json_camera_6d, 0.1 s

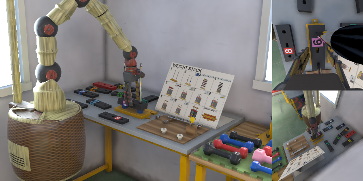R -15 53 2321, 6 93 37, 65 -32 69, 67. Base. Camera 1562, 1 -95 -30
{"arm": {"position": [-0.015, 0.053, 2.321], "rotation": [-0.754, -0.195, 0.628, 0.654, -0.317, 0.687], "gripper": 0.067}, "base": [0.000, 0.000, 0.000]}

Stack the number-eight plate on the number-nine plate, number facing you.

{"arm": {"position": [-0.016, 0.039, 2.316], "rotation": [-0.754, -0.195, 0.628, 0.654, -0.317, 0.687], "gripper": 0.070}, "base": [0.000, 0.000, 0.000]}
